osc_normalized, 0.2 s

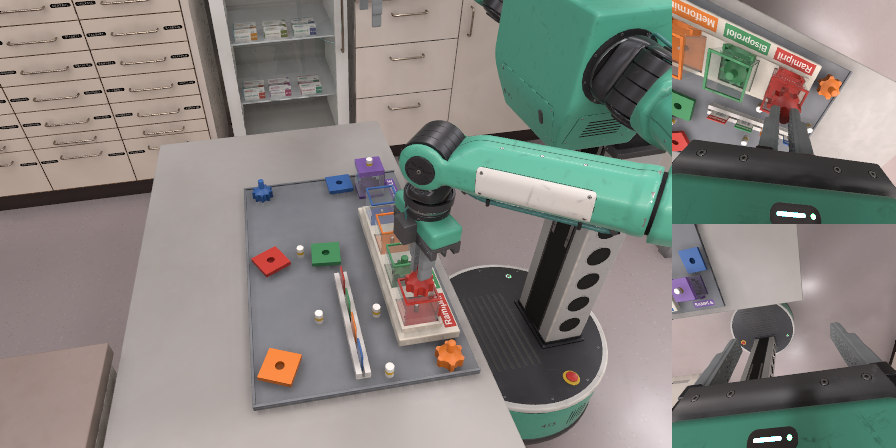R 416 -268 317, 0 0 -100, 0 -100 0, 110. L 493 379 143, 0 0 -100, -20 98 0, 12. Base. Camera 709 896 716, -12 -74 -66, -98 19 -3

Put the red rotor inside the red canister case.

[0.000, 0.000, 0.000, 0.000, 0.000, 0.000, -1.00, 0.000, -0.004, -0.014, -0.004, -0.016, 0.014, 0.88, 0.000, 0.000, 0.000]
